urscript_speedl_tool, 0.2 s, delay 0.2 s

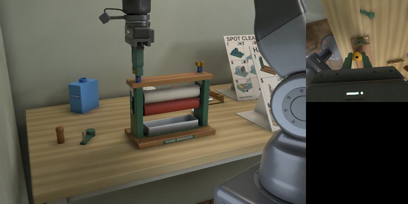R -44 183 837, 0 100 0, -29 0 96, 29. Base. Camera 1230, 0 32 95, 100 0 0

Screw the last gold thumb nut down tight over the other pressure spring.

speedl(in_tool([0.000, 0.000, 0.000, 0.00, 0.00, 1.09]), a=5)
rq_move(160)
set_base([0.000, 0.000, 0.00])
